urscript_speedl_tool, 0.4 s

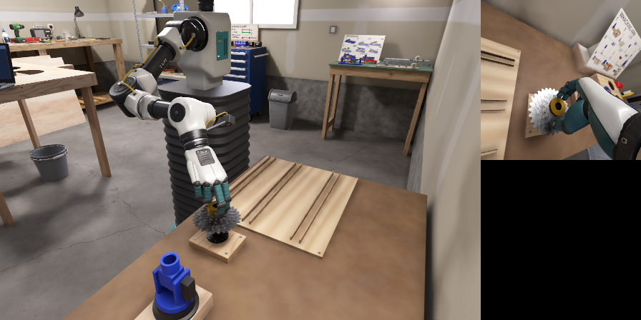R -61 394 563, -1 100 0, 50 1 -87, 48, tips 15 17 124, 24 78 125, 6 81 126, -10 40 65, -21 38 58. Base. Camera 1300, 0 44 90, 100 0 0

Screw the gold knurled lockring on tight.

speedl(in_tool([-0.001, 0.001, 0.000, 0.00, -0.02, -1.25]), a=5)
rq_move(137)
set_thumb([0.000, 0.000, 0.000])
set_index([0.000, 0.000, 0.000])
set_middle([-0.001, -0.005, -0.001])
set_ring([0.000, 0.000, 0.000])
set_little([-0.002, 0.003, 0.002])
set_base([0.000, 0.000, 0.000])
